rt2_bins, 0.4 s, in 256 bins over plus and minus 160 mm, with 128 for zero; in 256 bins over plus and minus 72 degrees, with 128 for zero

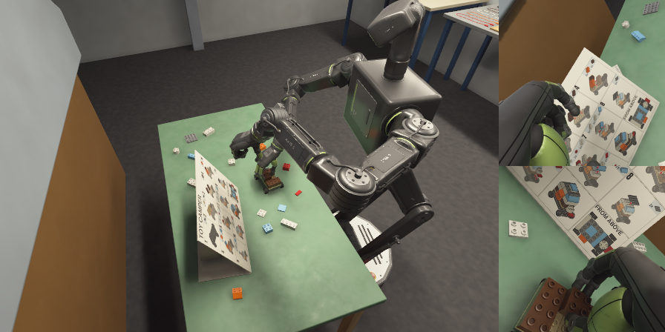R 423 -89 815, 1 1 -100, 95 31 1, 25, tips 16 26 124, 24 67 125, 6 67 125, -10 43 56, -22 42 51. L 517 72 1080, 0 0 -100, -86 50 0, 40, tips 15 -9 115, 15 -85 117, 7 -44 74, -10 -40 66, -21 -39 60. Base. Camera 567 828 1773, -5 -72 -69, -99 12 -5

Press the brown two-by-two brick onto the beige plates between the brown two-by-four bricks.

0 128 129 119 128 128 129 226 128 128 128 128 128 128 128 128 128 128 128 128 128 128 128 128 128 128 128 128 128 148 128 128 128 128 128 128 128 128 128 128 128 128 128 128 128 128 128 128
